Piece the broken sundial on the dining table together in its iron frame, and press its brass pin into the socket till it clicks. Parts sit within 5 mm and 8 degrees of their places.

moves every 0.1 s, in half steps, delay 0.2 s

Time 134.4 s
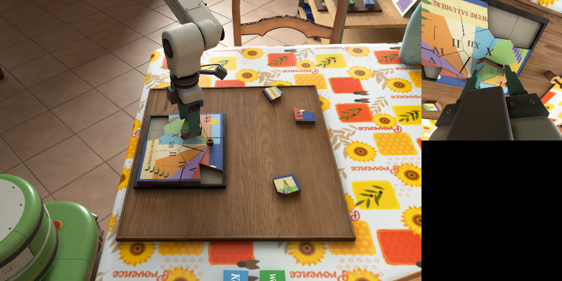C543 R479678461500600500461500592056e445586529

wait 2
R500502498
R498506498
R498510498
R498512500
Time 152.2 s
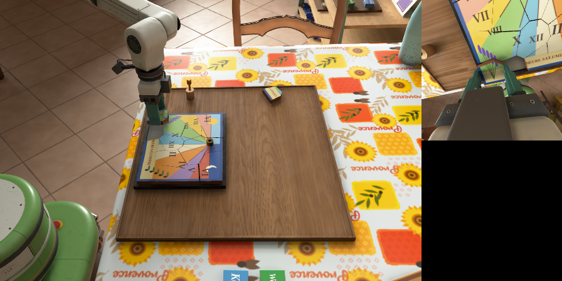C543 R456680473500600500490500401052e399603531

R500502500
R500506500
R500512500
R500516500
R500516500
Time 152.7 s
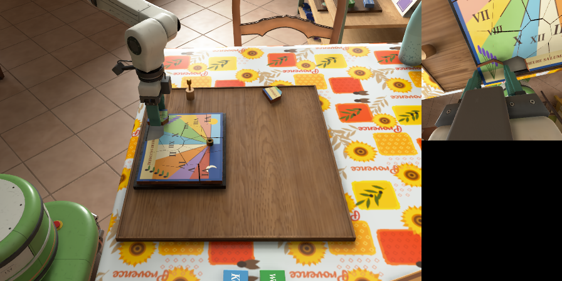C543 R456681473500600500490500401052e399603531

R500514500
hold
R500502498
hold
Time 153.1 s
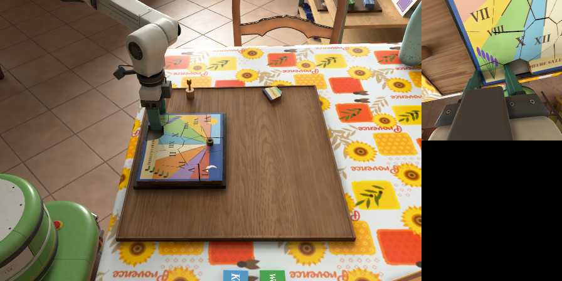C543 R456685473500600500490500401052e399605530

hold
R500500500500500500510
R500500500500500500506
hold
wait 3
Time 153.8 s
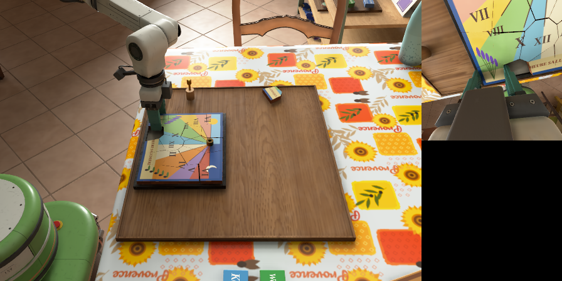C543 R456685473500600500490500401052e399605530

R498496500
R498484500
R506472501
R530470511500512500500
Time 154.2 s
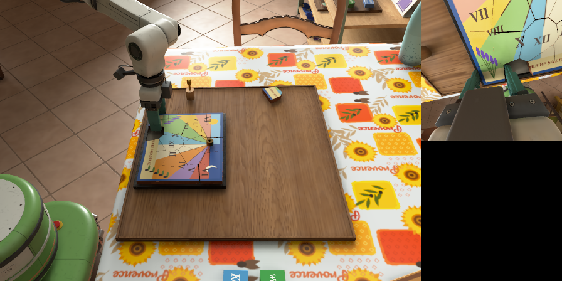C543 R456684473500600500490500401058e399605530

R561474523500526500500
R589484533500536500500
R605492537500542500500
R612496540500546500500
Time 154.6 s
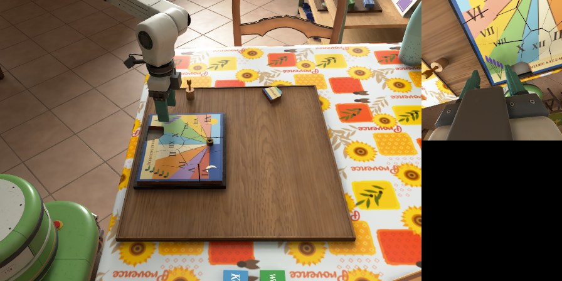C543 R465679476500600500477500403058e405601532

R614498541500546500500
R614500543500546500500
R612500540500546498500
R612500540500546498500
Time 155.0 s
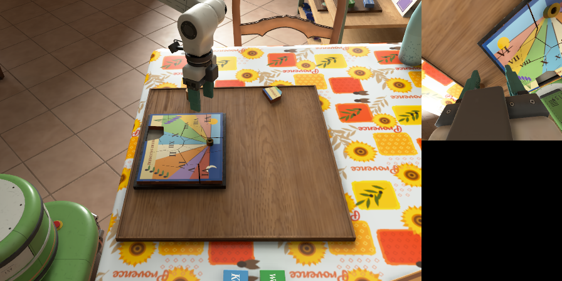C543 R486678484499600500450500413058e424595533

R612500542500546498500
R612500542500546498500e580484470
R610500540500546498500
R599502535500542498500
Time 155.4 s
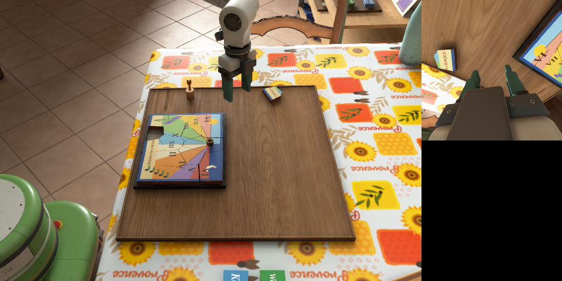C543 R514678493500600500421500438058e442592528

R581504532500534500500
R560508525500526500500
R541512517502518498500
R519516508
